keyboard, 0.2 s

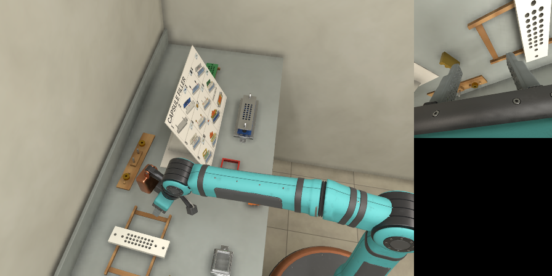R -134 1065 607, -30 94 17, -48 0 -88, 70. Base. Camera 1185, 0 77 64, 100 -1 0

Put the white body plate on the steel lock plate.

> a31 f10 s34 q5
